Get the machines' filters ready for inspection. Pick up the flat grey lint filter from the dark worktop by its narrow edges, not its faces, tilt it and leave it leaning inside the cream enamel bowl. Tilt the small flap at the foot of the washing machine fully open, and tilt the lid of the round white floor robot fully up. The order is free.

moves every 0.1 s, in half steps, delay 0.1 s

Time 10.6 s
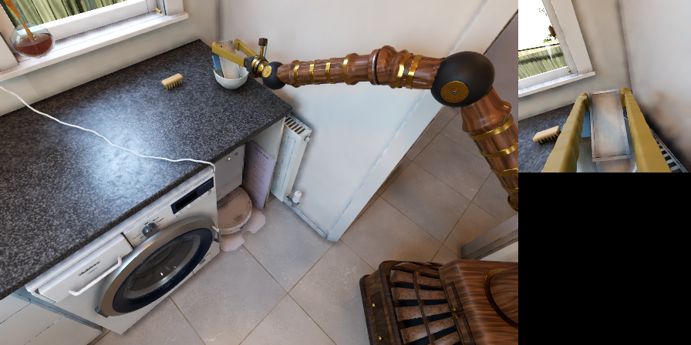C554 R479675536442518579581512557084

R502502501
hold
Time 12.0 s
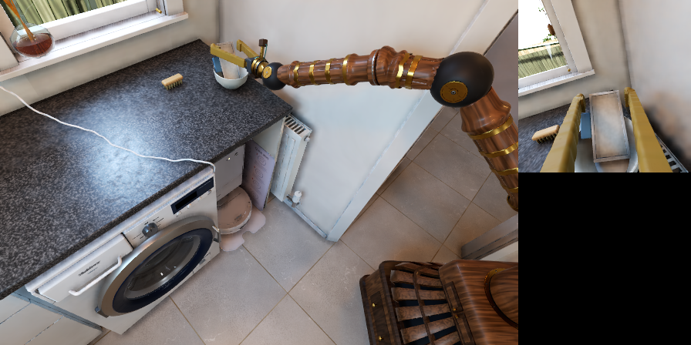C554 R479675536442518579581512557104

R525470459
R525462436496496500500
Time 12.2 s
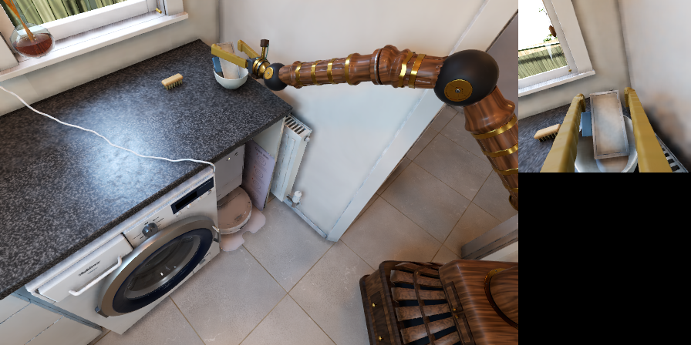C554 R481673533442518579581512557104

R518470414489490498500
R502482391482482496500
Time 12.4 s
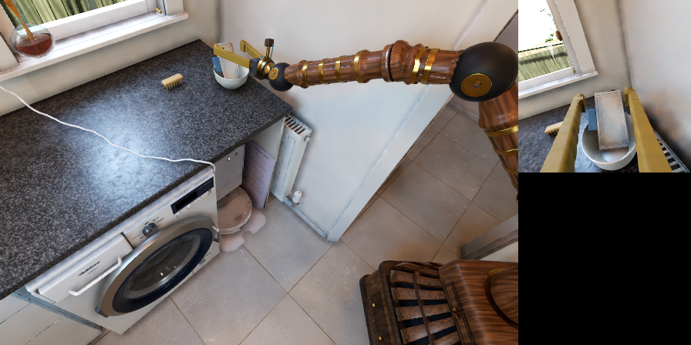C554 R484669526440519577580513559104

R487500377475476491500
R488510371470476488500
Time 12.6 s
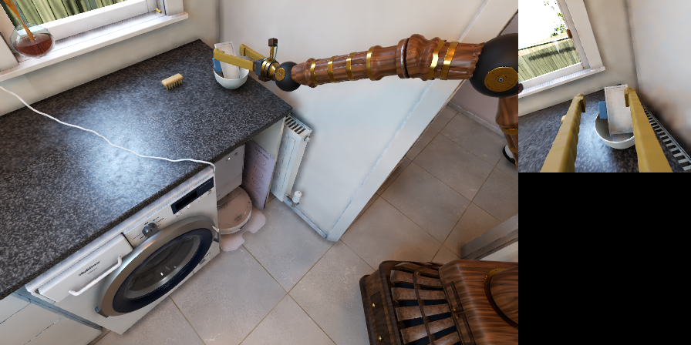C554 R483668509433528569574517565104

R501514369468478487500
R515518368468480483500
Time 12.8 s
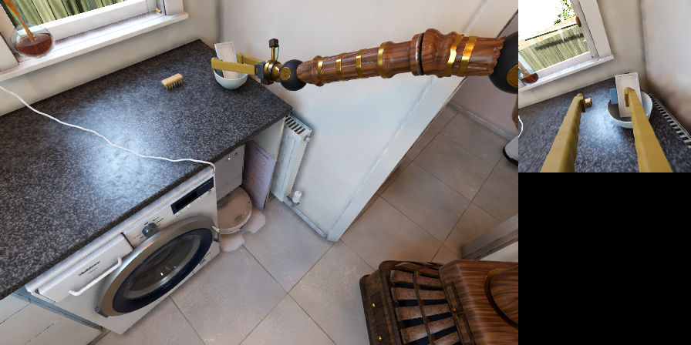C554 R482669495429537560570522568104

R526520378469482481500
R526516408476486485500
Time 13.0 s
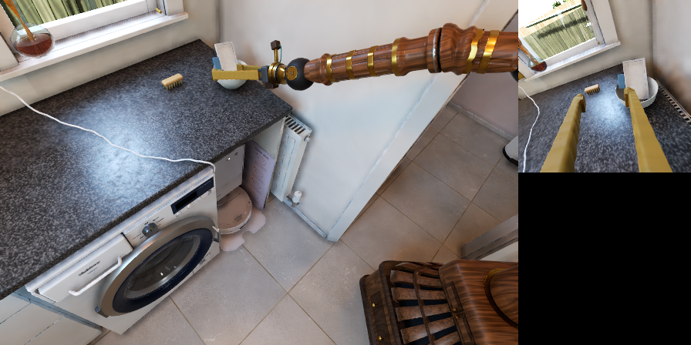C554 R485671481429547552567525570104

R524514442483490489500
R520510456487494490500
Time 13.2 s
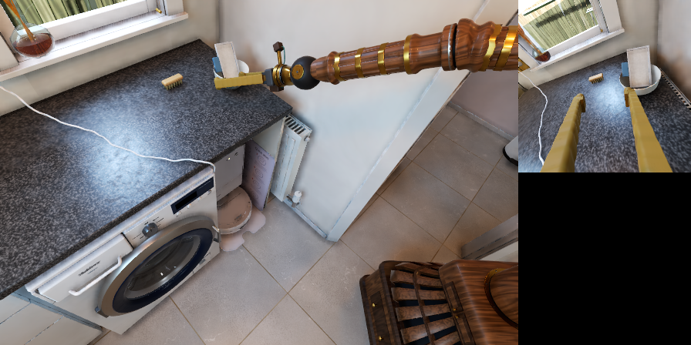C554 R488673474429553547566526570104

R522510457487494490500
R522508457487496490500
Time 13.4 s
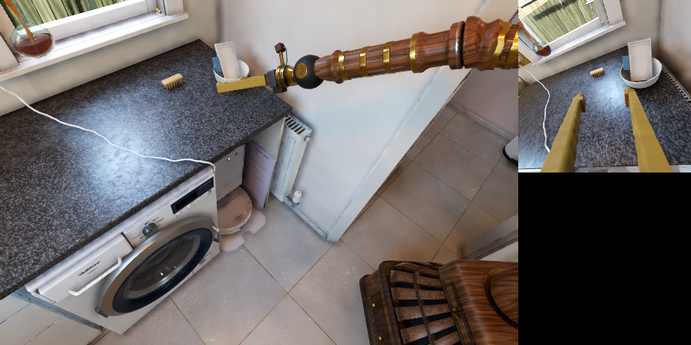C554 R489674471429556544565527571104

R533512443487496487500
R555524419482496480500
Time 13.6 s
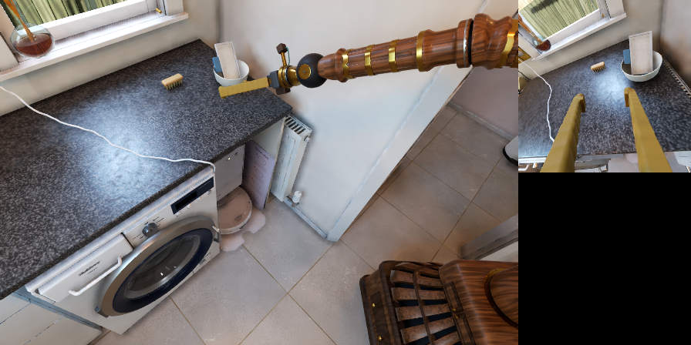C554 R492675465431560540565528570104

R574532407479496473500
R584542409478498470500
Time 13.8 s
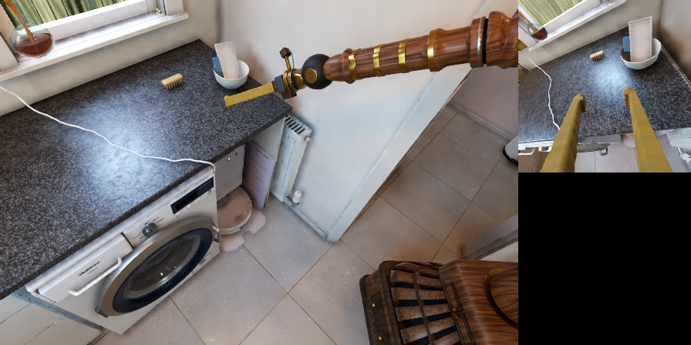C554 R499678455435567535566528570104

R584558418480500471500
R582574428481500470500
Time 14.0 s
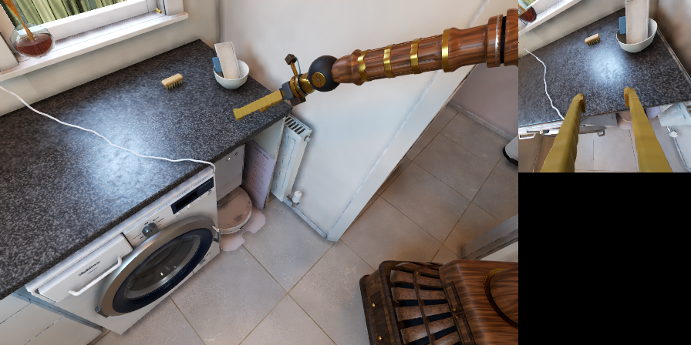C554 R508683446442576530569526568104

R572590444484500469500
R557606460487500471500
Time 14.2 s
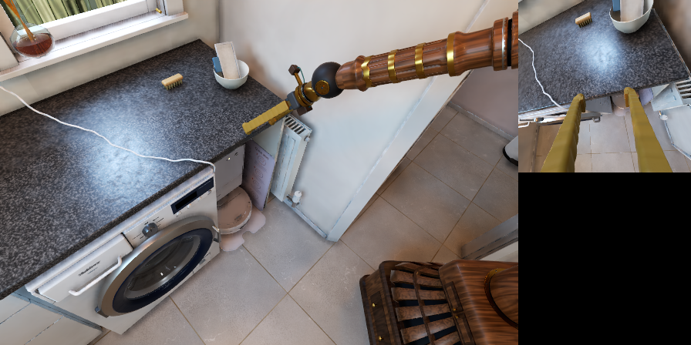C554 R519695437453585524572521566104

R539620475491500476500
R519626488493498481500
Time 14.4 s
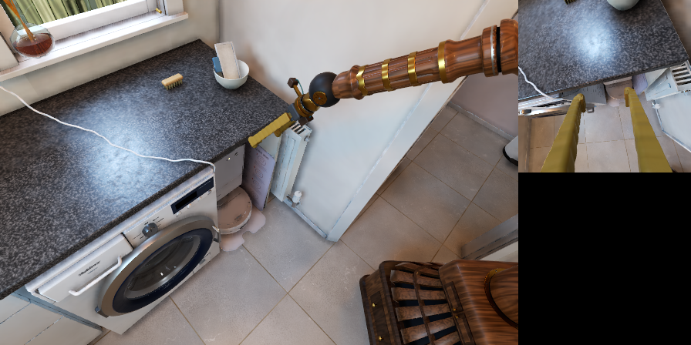C554 R522704435458588522573518565104

R505632496495498485500
R496630502497498489500
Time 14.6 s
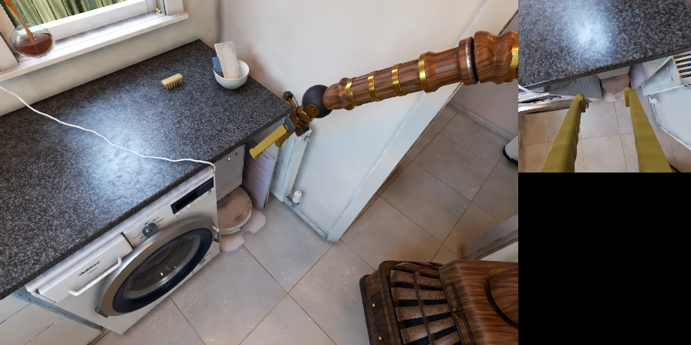C554 R524722434465592520574514566104

R495628504498496492500
R498628503497496493500
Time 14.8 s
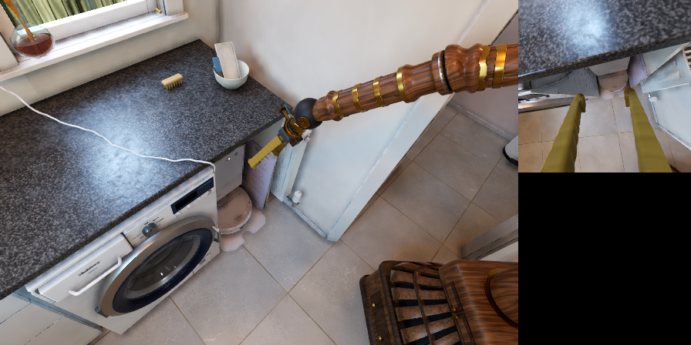C554 R523737434468593518574512567104

R499628502497496493500
R500628500499496494500
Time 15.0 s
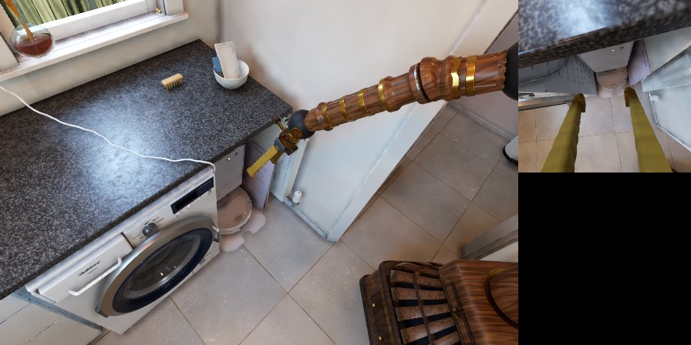C554 R523748434470594517573512567104

R498628499498496496500
R492628498
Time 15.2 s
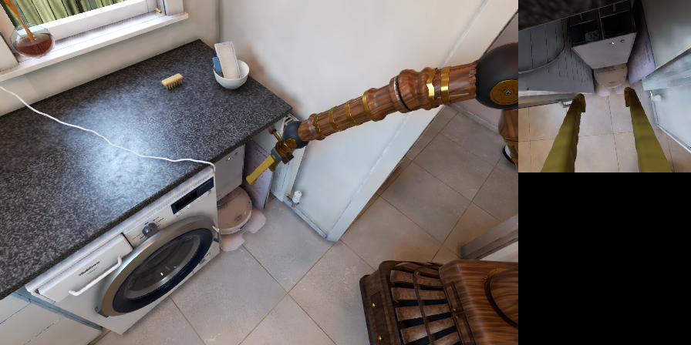C554 R523766434472595515572510568104

R487626499498496499500
R482626498497494501500
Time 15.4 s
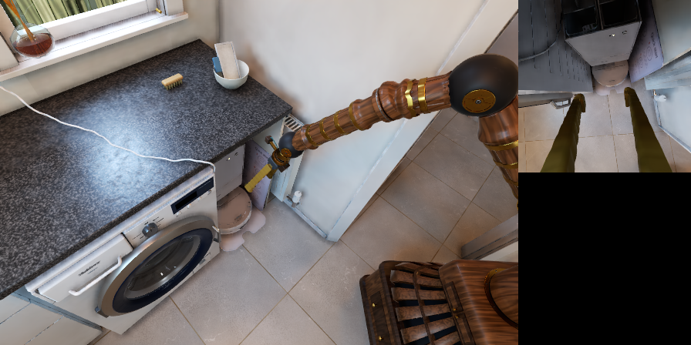C554 R522776434472595514572510569104

R476626501498496503500
R472624504499496506500
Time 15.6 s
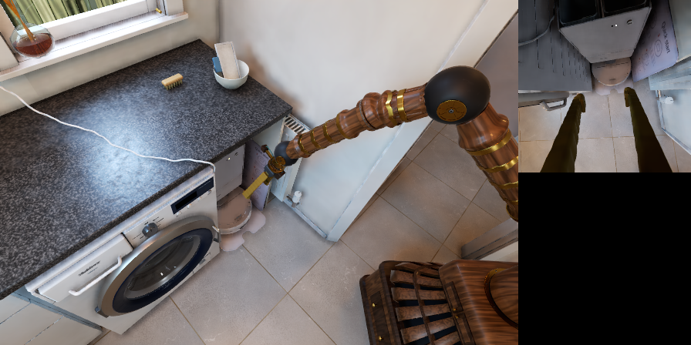C554 R519794434472595512570511570104

R464622508502496508500
R461620514504498509500
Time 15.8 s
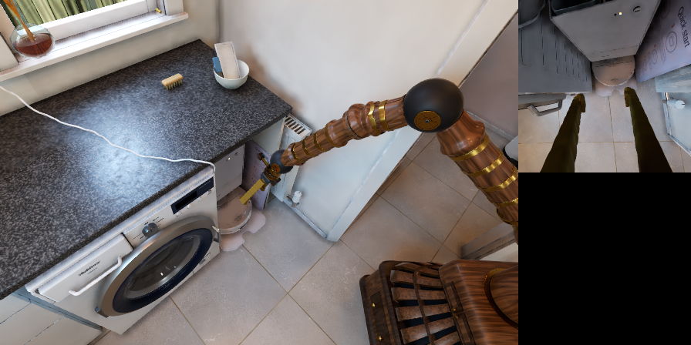C554 R516804435470595512569513571104

R459618517504498509500
R458618523505498510500
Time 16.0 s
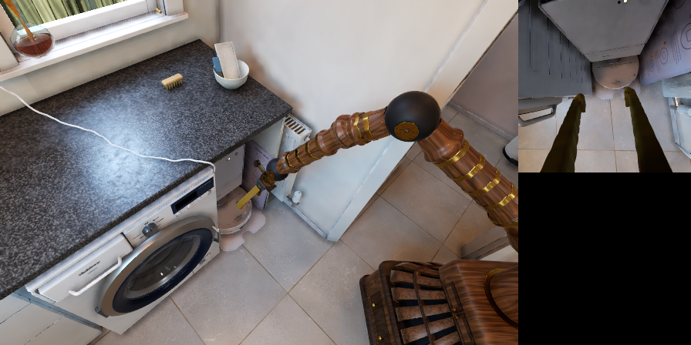C554 R512818436468594512568514572104

R456616529508500510500
R456614537511502509500
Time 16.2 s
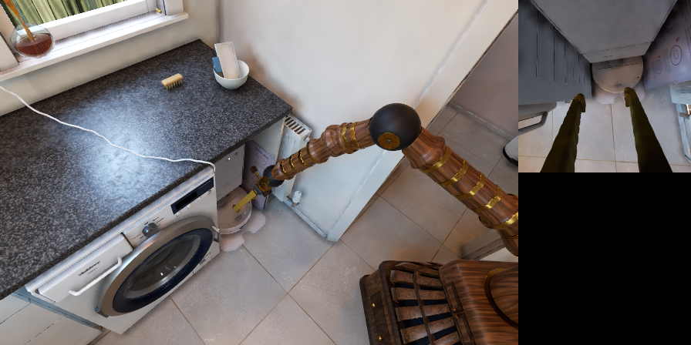C554 R507835440465593514567514573104

R461612540513502510500
R471610539514502508500
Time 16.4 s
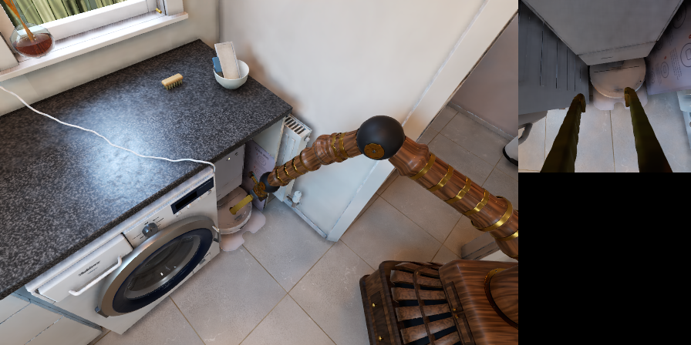C554 R503848444463591518567513573104

R480606540514504504500
R489602538513506501500
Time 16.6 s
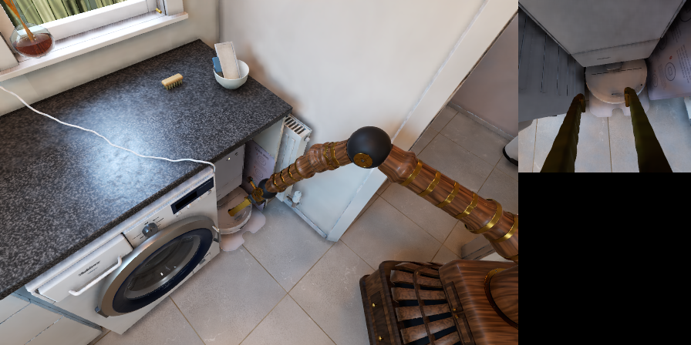C554 R502860449462590522568511573104

R497600536514506497500
R503596533513506494500
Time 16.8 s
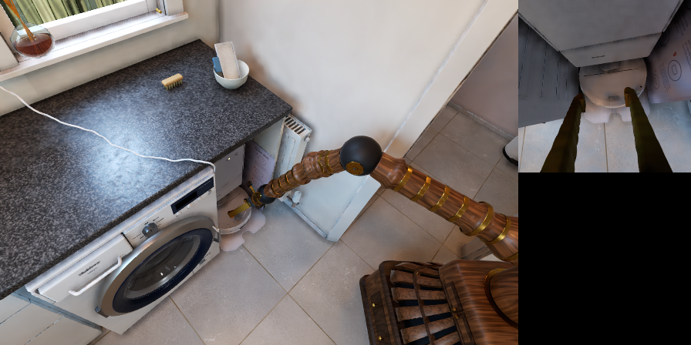C554 R502871452462589526569508572104

R511598532513506494500
R518588525510504495500
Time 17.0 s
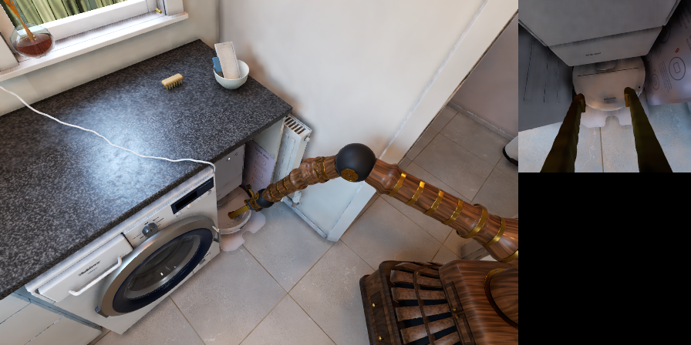C554 R504881455465589531571503571104

R510554514507502497500
R499518509
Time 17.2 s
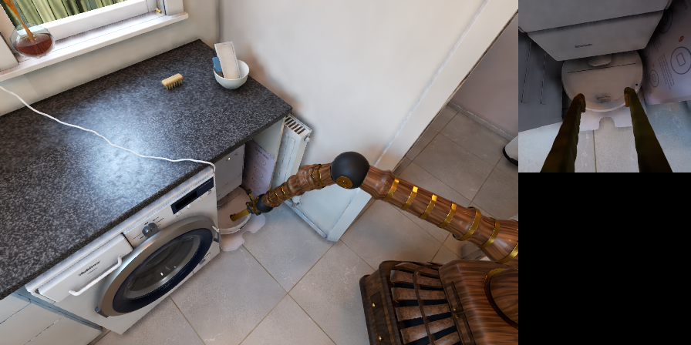C554 R505886456466588532571501570104

R501508503
hold
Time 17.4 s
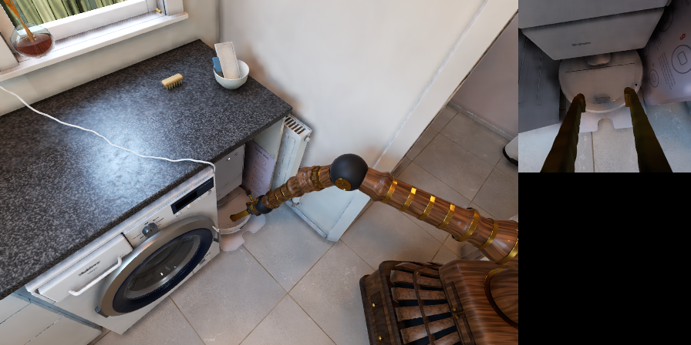C554 R505888457467588533571500570104

hold
R492516502500502500464
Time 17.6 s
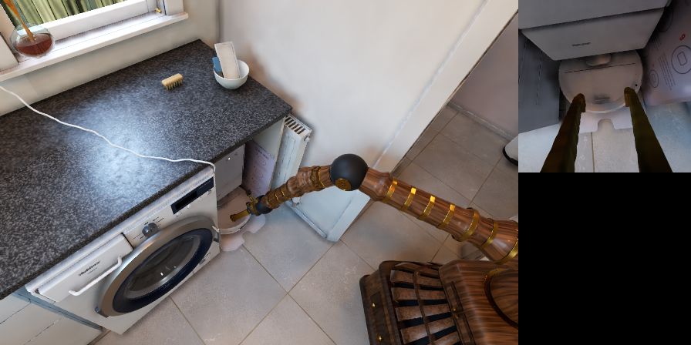C554 R505888457467588533571500570104

R485532502
R482542503
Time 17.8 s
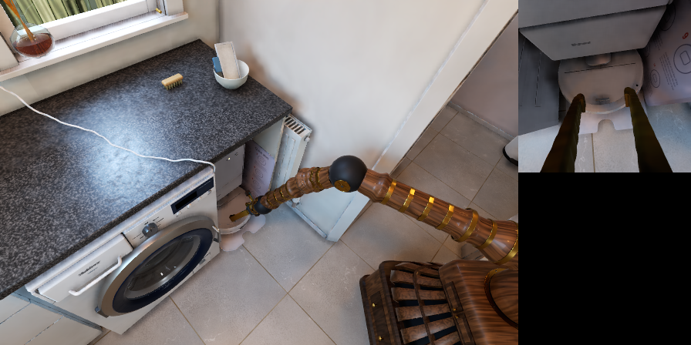C554 R504892457467588533572500570104

R478540505
R482536506
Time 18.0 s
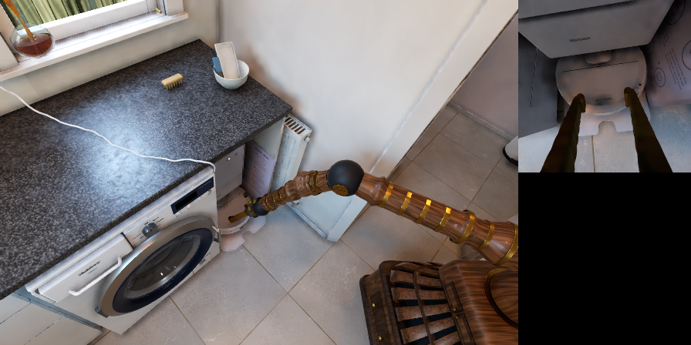C554 R502897457468589533572500569099

R488528504
R492522505
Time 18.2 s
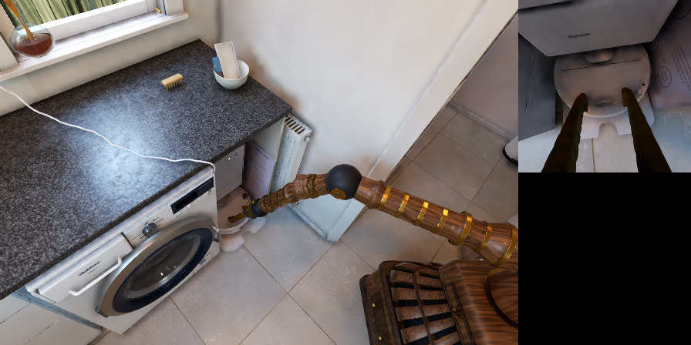C554 R501900458468589533572500569082

R492518505
R496512502
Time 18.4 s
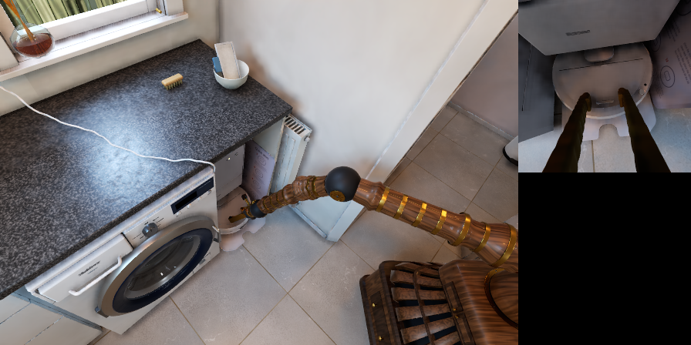C554 R501902458467588534572500570068

hold
hold
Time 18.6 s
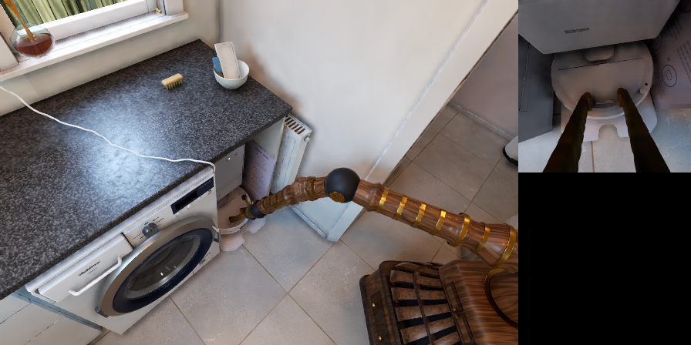C554 R500903458467588534572500570068

hold
R499500502500500500478
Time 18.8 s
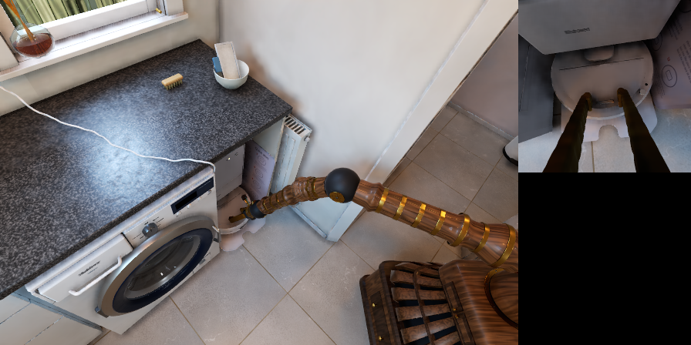C554 R500903458467588534572500570068

hold
hold
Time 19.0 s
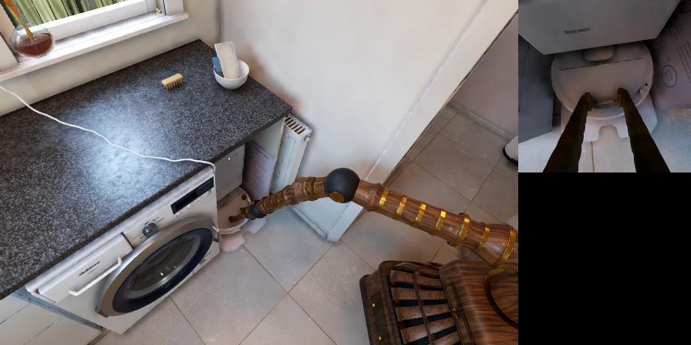C554 R500903458468588534572500570068

hold
hold
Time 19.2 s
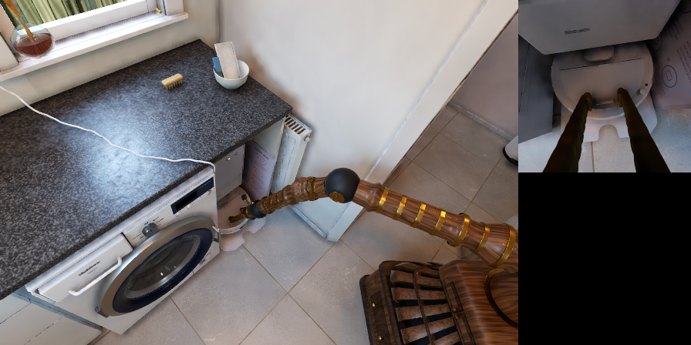C554 R500903458468588534572500569064

hold
hold
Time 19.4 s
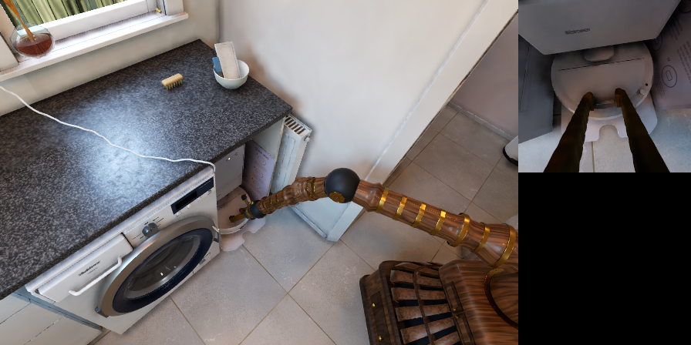C554 R500903458467588534572500569053

hold
R499500502
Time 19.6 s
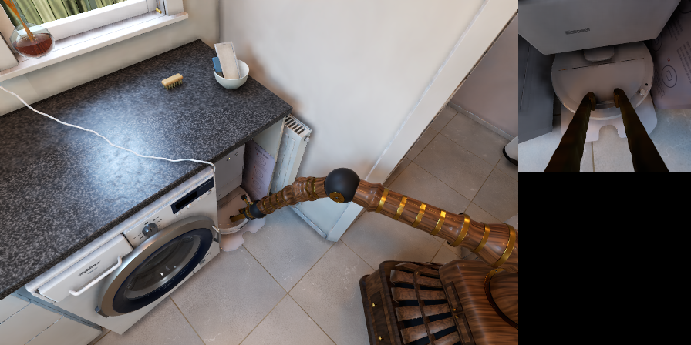C554 R500903458467588534572500570050

R499492502500500500495
R498480503
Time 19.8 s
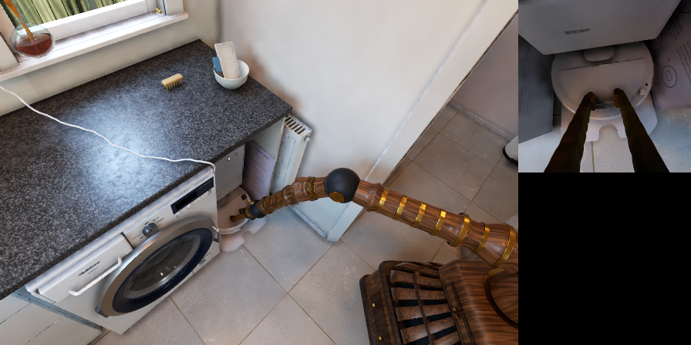C554 R500902458468588534572500570050

R496464507
R491452511
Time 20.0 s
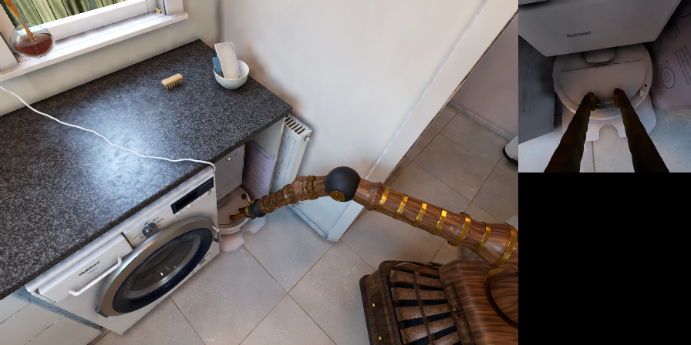C554 R500900459468588534572500570050

R486446515
R480444521
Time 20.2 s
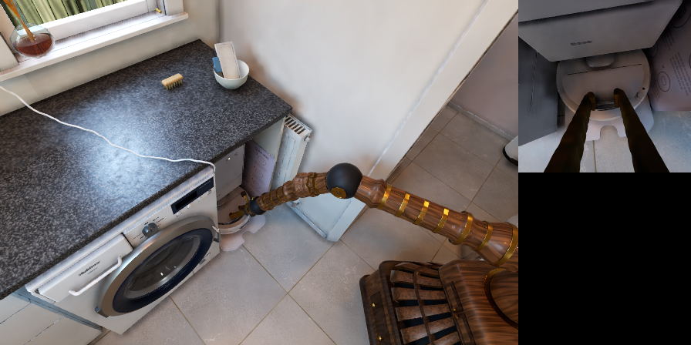C554 R499894460468588533572500570050

R474446526
R471448532
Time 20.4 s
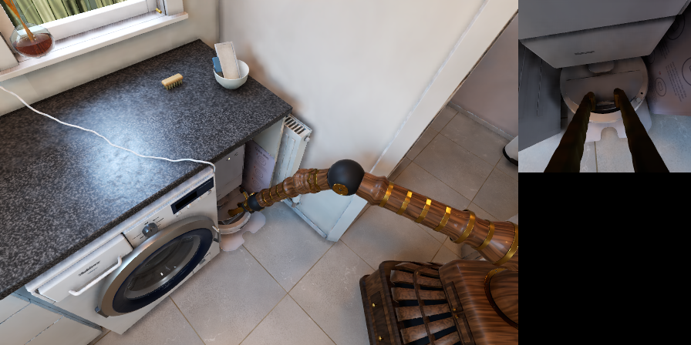C554 R496887463468589533572500569050

R466454536
R465460537
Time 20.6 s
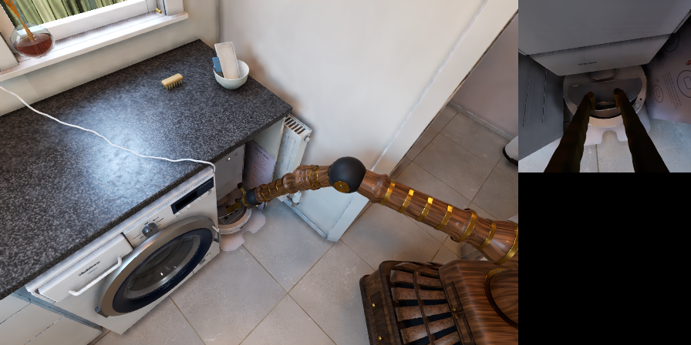C554 R493882466468589533572500569050

R460466541
R459472543
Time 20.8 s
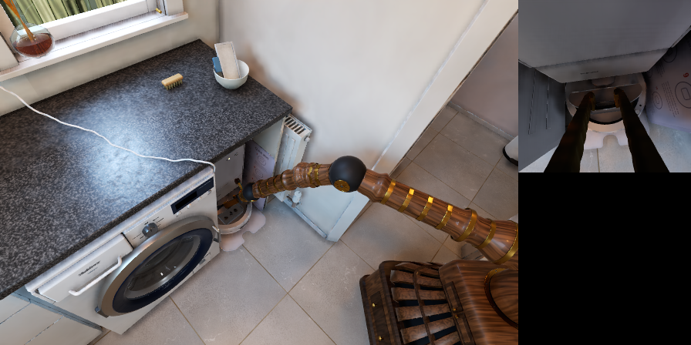C554 R488878471468589533572500569050

R462480542
R464486539
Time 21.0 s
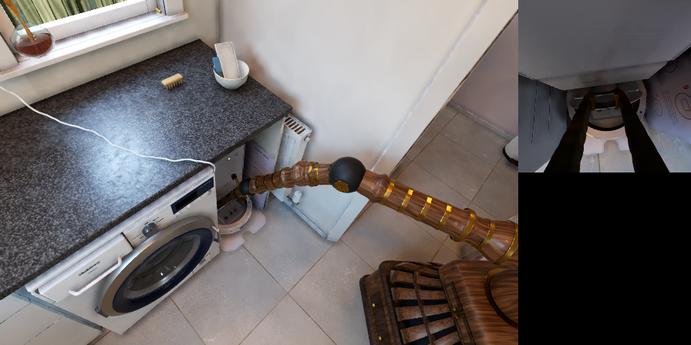C554 R484876475468589533572500569050

R472492530
R482494522
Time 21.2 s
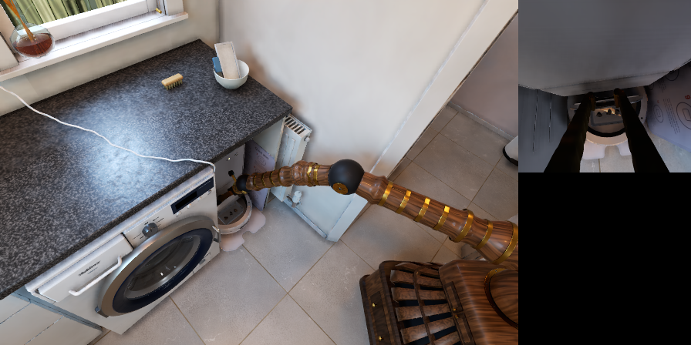C554 R481875478468589533572500569050

R491496511
hold
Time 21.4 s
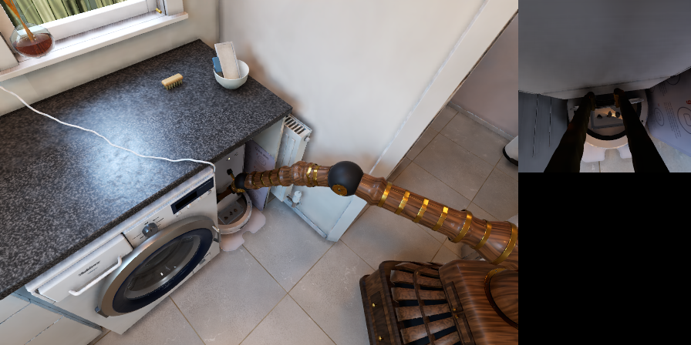C554 R480875479468589533572500570050

hold
R500500500500500500500
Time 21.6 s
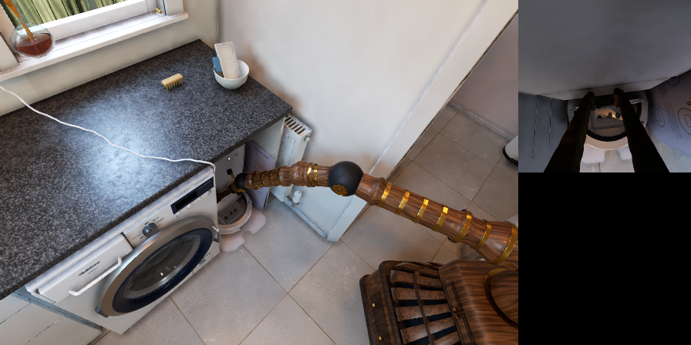C554 R480875479468589533572500570050

hold
hold
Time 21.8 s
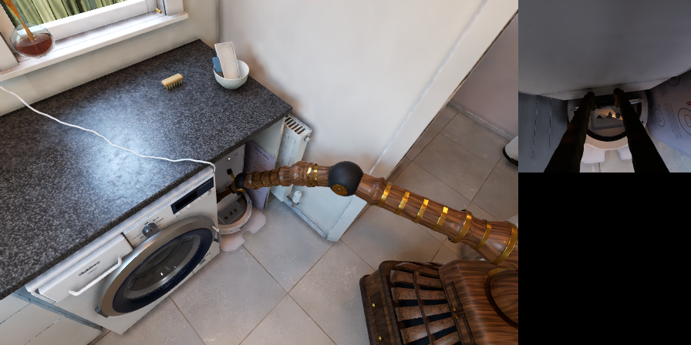C554 R480875479468589533572500570049

hold
R500500500500500500515
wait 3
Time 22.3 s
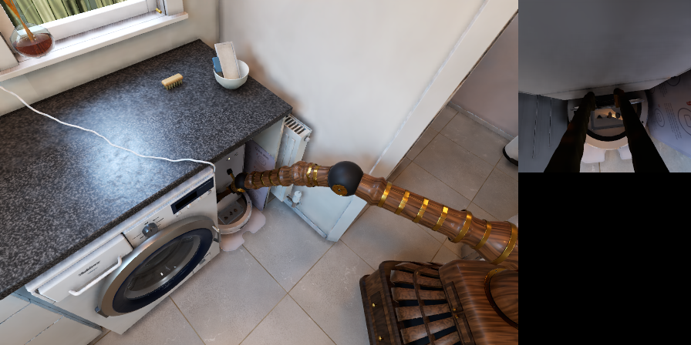C554 R480875479468589533572500570049

hold
hold
